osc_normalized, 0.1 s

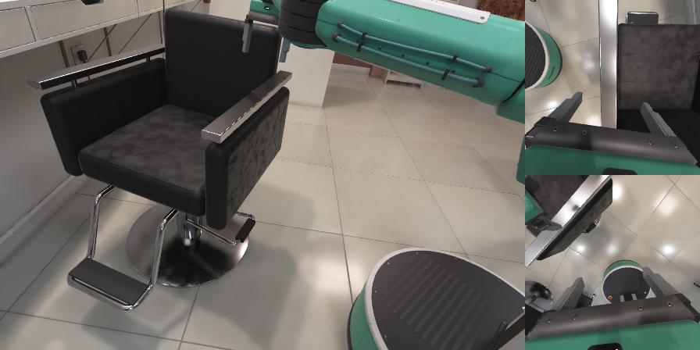R 575 62 981, 0 0 -100, 0 -100 0, 110. L 749 226 836, -6 16 -99, 94 34 0, 110. Camera 93 778 1037, 60 -55 -59, -62 -78 10

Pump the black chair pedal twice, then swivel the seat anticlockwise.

[0.000, 0.000, 0.000, 0.000, 0.000, 0.000, -1.00, -0.025, 0.056, 0.032, -0.001, -0.001, -0.043, -1.00]
